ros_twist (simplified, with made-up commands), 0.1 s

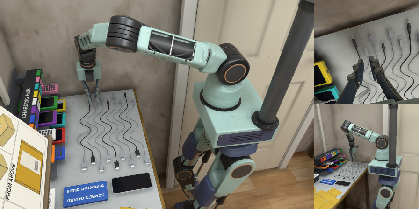R 500 -276 62, 0 0 -100, -100 -4 0, 19. Base. Camera 416 746 929, -15 -73 -67, -98 17 3

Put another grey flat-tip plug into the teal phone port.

twist: {linear: {x: -0.013, y: -0.052, z: -0.121}, angular: {x: 0.00, y: 0.01, z: 0.11}}
gripper: {position: 0.019}
cmd_vel: {linear: {x: 0.000, y: 0.000}, angular: {z: 0.00}}
